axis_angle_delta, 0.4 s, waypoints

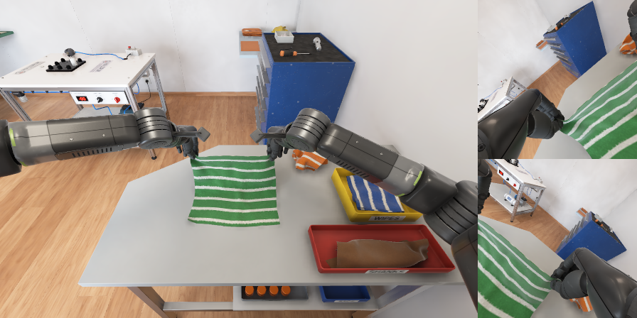R 588 -100 139, 11 7 -99, 98 14 12, 0, tips 15 40 125, 20 50 126, 3 47 126, -12 47 122, -28 49 109. L 591 140 139, 11 -6 -99, -98 13 -11, 0, tips 13 -44 124, 20 -52 126, 5 -48 126, -13 -47 121, -27 -49 109. Base. Head 0 40. Camera 105 0 574, 73 0 -68, 0 -100 0

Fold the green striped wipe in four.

right position: -4.0 -0.2 -2.3; rotation: -0.01 -1.00 -0.01 9.2; gripper: 0.1; thumb: 0.2 2.3 -1.0; index: -0.1 -1.4 -0.6; middle: 0.1 -0.7 -0.3; ring: 0.0 0.0 0.0; little: 0.0 0.1 0.0
left position: -3.8 0.0 -2.3; rotation: 0.01 -1.00 0.00 9.1; thumb: 0.4 -2.0 -1.0; index: -0.1 1.6 -0.7; middle: 0.0 0.7 -0.4; ring: 0.0 0.0 0.0; little: 0.0 0.0 0.0
base: 0.0 0.0 0.0
